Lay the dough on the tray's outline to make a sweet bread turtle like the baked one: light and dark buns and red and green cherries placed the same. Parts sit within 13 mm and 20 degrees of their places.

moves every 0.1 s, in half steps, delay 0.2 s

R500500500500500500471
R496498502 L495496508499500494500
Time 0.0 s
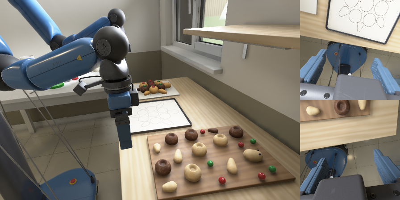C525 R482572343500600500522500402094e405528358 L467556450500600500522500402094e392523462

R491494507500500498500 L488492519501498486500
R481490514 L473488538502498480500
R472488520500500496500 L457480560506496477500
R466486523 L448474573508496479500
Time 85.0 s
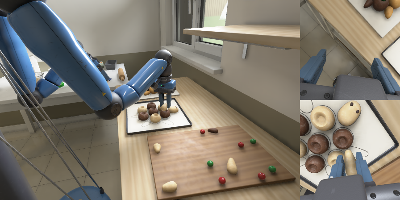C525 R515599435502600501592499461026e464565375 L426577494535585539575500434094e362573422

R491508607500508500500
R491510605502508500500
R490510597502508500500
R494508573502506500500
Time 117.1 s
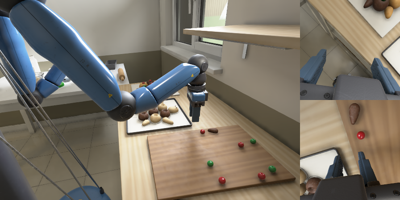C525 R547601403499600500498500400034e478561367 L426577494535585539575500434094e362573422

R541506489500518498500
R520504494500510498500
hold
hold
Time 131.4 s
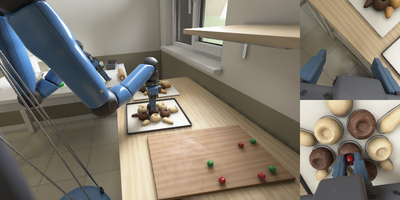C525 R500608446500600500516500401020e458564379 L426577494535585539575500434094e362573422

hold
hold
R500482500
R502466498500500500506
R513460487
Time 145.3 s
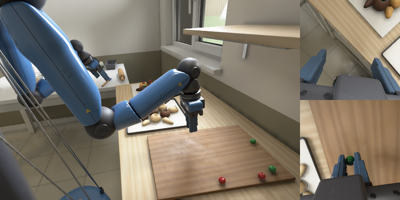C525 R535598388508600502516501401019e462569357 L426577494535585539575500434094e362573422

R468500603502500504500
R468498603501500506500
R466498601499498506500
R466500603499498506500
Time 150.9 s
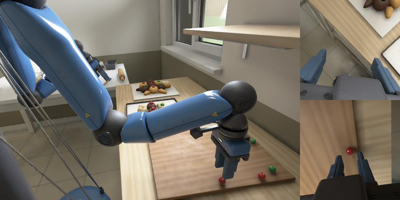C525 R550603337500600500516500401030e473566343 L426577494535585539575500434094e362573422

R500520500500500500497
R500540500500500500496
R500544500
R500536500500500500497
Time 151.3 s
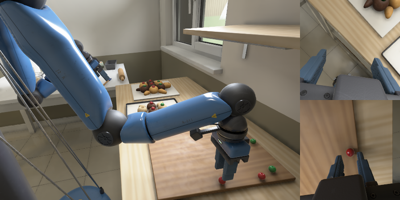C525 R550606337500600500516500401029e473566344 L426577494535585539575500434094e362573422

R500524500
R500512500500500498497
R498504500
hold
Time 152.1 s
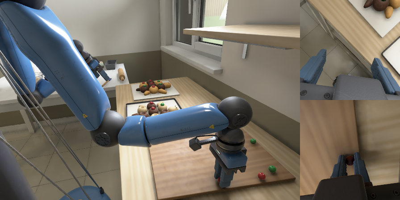C525 R550613337500600500516500401019e471567344 L425577494535585539575500434094e362573422

R500484500500500498500
R500466500500500496500
R500448502499500494500
R495440508499500492500
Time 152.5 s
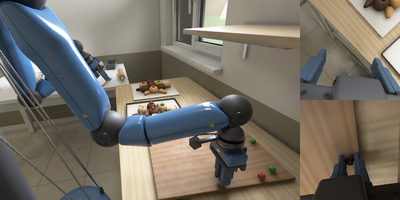C525 R550611337501600500516500401019e471567344 L426577494535585539575500434094e362573422

R482446530499500492500
R470462555501500492500
R458482576501500494500
R451496588501500494500
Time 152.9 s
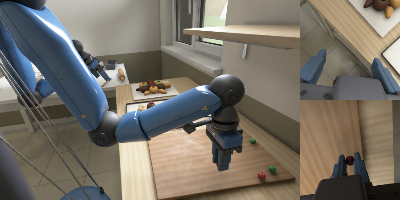C525 R547599341507600500516498401019e469567345 L426577494535585539575500434094e362573422

R448500593504498496500
R448500595506498496500
R448500595506500498500
R448500595
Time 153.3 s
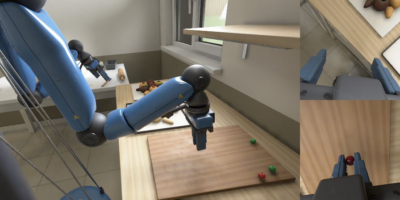C525 R535598364512599502517500401019e456571350 L426577494535585539575500434094e362573422

R446500595504500502500
R446502595506500501500
R448500595506500501500
R448500595506500501500
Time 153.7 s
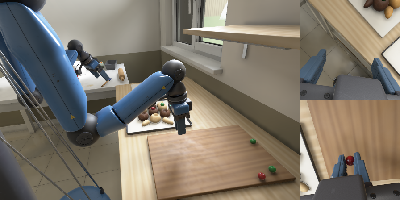C525 R525598382512599504517502401019e451572351 L426577494535585539575500434094e362573422

R448500595506500503500
R448500595
R446500595502498504500
R446500595502498506500
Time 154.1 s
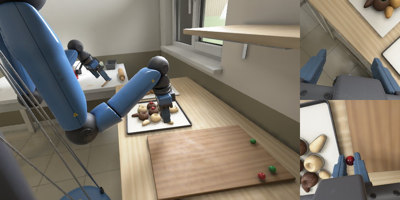C525 R513598403511599507516506402019e448572354 L426577494535585539575500434094e362573422

R448500597502500506500
R448502597501500506500
R448506595499500506500
R448510595497500508500
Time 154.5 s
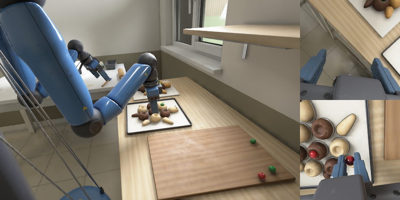C525 R501598423507599508517507402019e450571360 L426577494535585539575500434094e362573422

R450510593495500506500
R451510586495500506500
R461510567493500507500
R477506542492500505500
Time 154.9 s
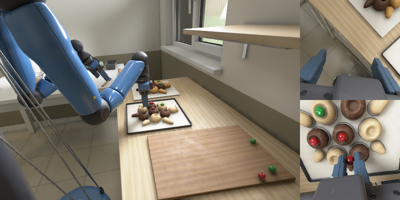C525 R489600444503600504516503401019e452568373 L426577494535585539575500434094e362573422

R490502519
hold
hold
hold
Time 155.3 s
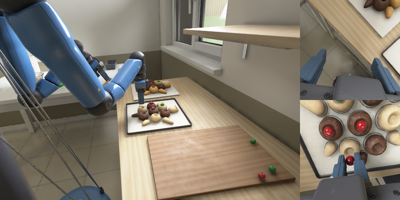C525 R485602452500600500516500401019e454565381 L426577494535585539575500434094e362573422

R500520500
R500540500
R500534500
R502518500500500500506
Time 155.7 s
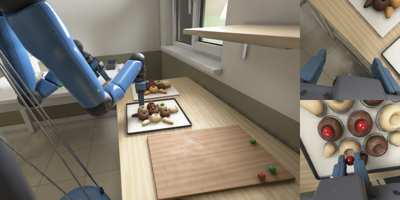C525 R485605452500600500516500401019e453565381 L426577494535585539575500434094e362573422

hold
R500502500
hold
hold
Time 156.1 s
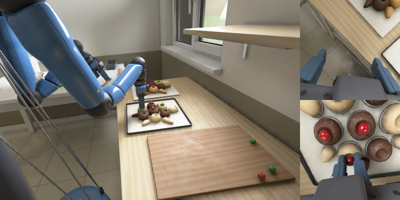C525 R485608452500600500516500401023e453565380 L426577494535585539575500434094e362573422

hold
R500482500
R502464498500500500505
R515458489502500500500
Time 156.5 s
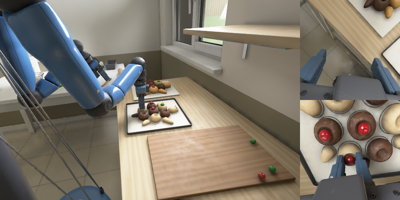C525 R485607452500600500516500401025e453565380 L426577494535585539575500434094e362573422

R532462477502500498500
R555478463
R574494452500500498500
R584500445500500496500
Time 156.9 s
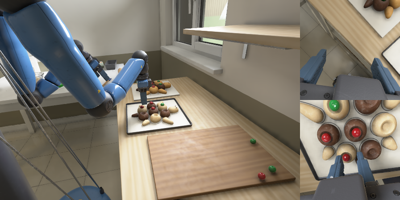C525 R490600448501600501517501401030e455565380 L425577494535585539575500434094e362573422

R586500443
R584500443
R584498443500500496500
R586498443
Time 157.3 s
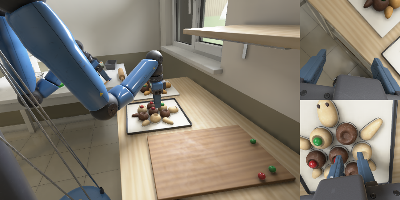C525 R511600434502600501516501401030e461565375 L426577494535585539575500434094e362573422

R586500443500500496500
R586500443500500496500
R584500445500500496500
R584498445500500496500
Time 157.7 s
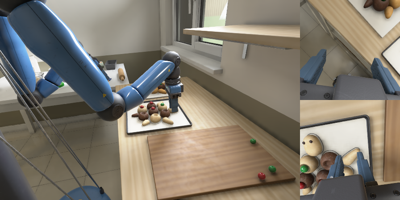C525 R527600423505600501517501401030e466565372 L426577494535585539575500434094e362573422

R584498443500500496500
R584498443500500496500
R584500445502500496500
R586500443502500496500
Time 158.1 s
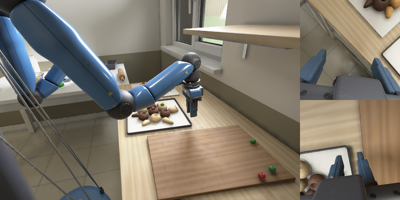C525 R548600409507600502517500401030e477561369 L426577494535585539575500434094e362573422

R586498443500500496500
R584498445499500494500
R584500445
R584504443500502496500
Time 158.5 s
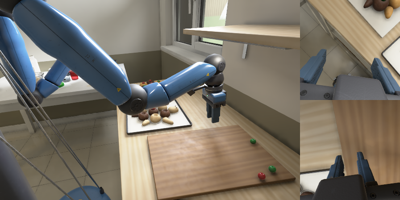C525 R565600398509600502517501401030e486557367 L426577494535585539575500434094e362573422

R584508443500502496500
R582510445502500496500
R578510449502500496500
R559508461500500496500
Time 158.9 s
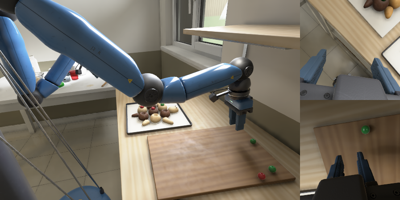C525 R584601386512599502516500401030e498548364 L426577494535585539575500434094e362573422

R536506477
R515502491
hold
hold
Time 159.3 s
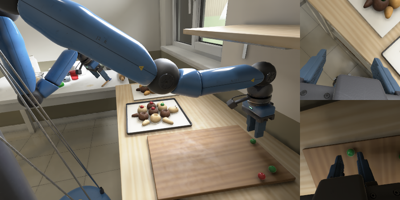C525 R595603378513599503516500401030e509538361 L426577494535585539575500434094e362573422

hold
R500522500500500500497
R500542500500500500496
R500542500
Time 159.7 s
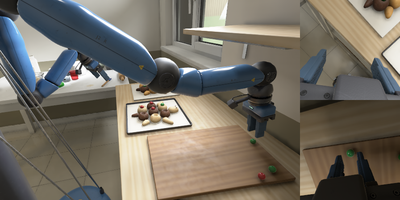C525 R595603378514599503516500401030e509537361 L426577494535585539575500434094e362573422

R502534502
R500522502500500500497
R498512500
R500504500500500498497
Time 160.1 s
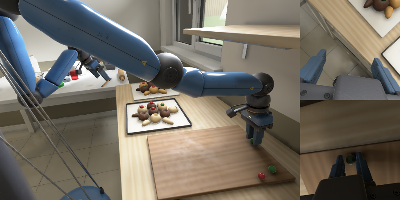C525 R595613378513599502516500401023e511534361 L426577494535585539575500434094e362573422

hold
R500500500500500500497
hold
hold
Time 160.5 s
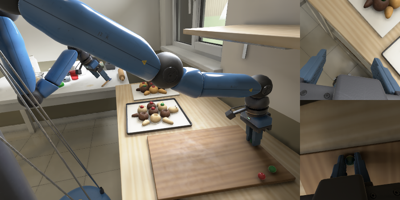C525 R595613378514599502516500401020e512534361 L426577494535585539575500434094e362573422

R500482500
R498464500
R496448500
R490440505
